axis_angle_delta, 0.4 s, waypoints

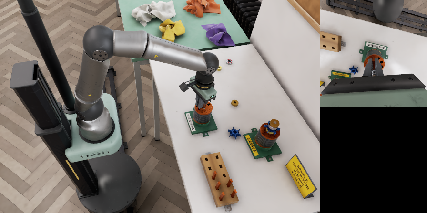R 482 -99 147, -1 0 -100, -29 96 0, 7. Base. Camera 176 -701 976, 14 60 -79, 97 -23 0

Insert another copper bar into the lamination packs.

position: 0.0 0.0 -2.2; rotation: -0.32 -0.45 0.83 0.6; gripper: 0.0
base: 0.0 0.0 0.0
